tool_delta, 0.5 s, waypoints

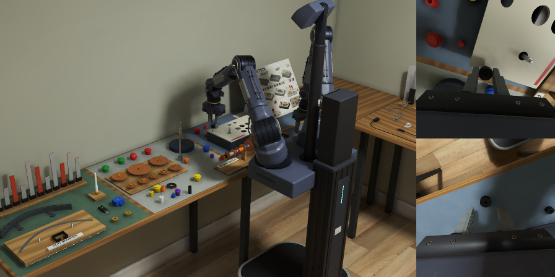R 493 1317 2820, -7 99 12, -88 -1 -47, 44. L 34 1274 2780, 0 100 0, 85 0 -53, 26. Base. Camera 1372, 0 44 90, 100 0 0

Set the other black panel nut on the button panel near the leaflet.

R500502500 L498499500500500500492 B500500500
